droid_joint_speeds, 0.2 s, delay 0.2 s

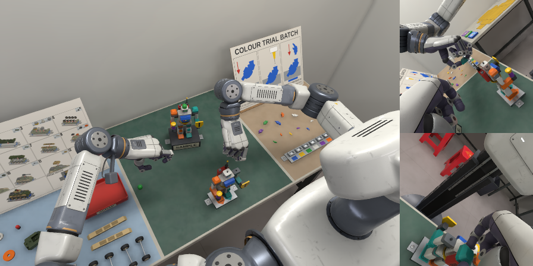R joints 75 24 -73 97 116 -102 -103, 404 -34 206, 2 18 -98, -100 4 -1, 10, tips 18 29 107, 18 64 108, 7 45 63, -10 43 56, -22 42 51. L joints 66 62 -62 101 127 -76 -67, 464 203 233, -4 -26 -97, 17 95 -26, 21, tips 17 -22 106, 17 -72 107, 6 -44 74, -10 -40 66, -21 -39 59. Torso joints 714. Base. Camera 40 340 960, 51 -34 -79, -50 -87 5

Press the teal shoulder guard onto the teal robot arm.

[-0.19, 0.02, -0.13, 0.10, -0.22, 0.14, -0.06, 1.00, -0.001, -0.005, 0.005, 0.000, 0.010, 0.005, 0.000, 0.000, 0.000, 0.000, 0.000, 0.000, 0.000, 0.000, 0.000, -0.02, 0.01, 0.00, 0.00, 0.00, 0.01, -0.02, 0.78, 0.000, 0.000, 0.000, 0.000, 0.000, 0.000, 0.000, 0.000, 0.000, 0.000, 0.000, 0.000, 0.000, 0.000, 0.000, 0.008, 0.000, 0.000, 0.00]
